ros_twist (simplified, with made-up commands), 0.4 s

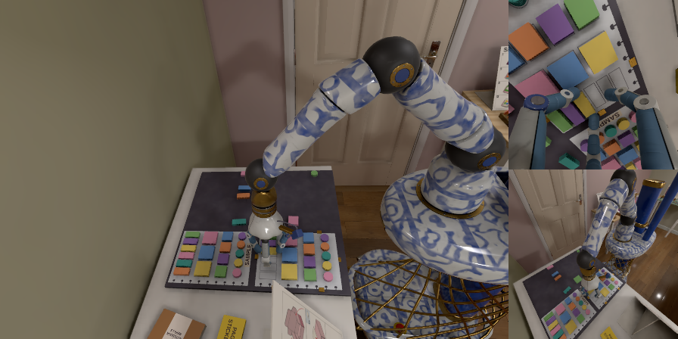R 548 158 27, 0 19 -98, 86 49 10, 44, tips 0 -31 146, 24 14 146, -27 17 147. Base. Camera 473 565 715, 14 -72 -68, -99 -9 -11

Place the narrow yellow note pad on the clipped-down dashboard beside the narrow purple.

twist: {linear: {x: 0.000, y: 0.000, z: 0.000}, angular: {x: 0.00, y: 0.00, z: 0.00}}
gripper: {position: 0.049}
thumb: {thumb_x: 0.000, thumb_y: -0.006, thumb_z: 0.000}
index: {index_x: 0.002, index_y: 0.000, index_z: 0.000}
middle: {middle_x: -0.003, middle_y: 0.003, middle_z: 0.000}
cmd_vel: {linear: {x: 0.000, y: 0.000}, angular: {z: 0.000}}
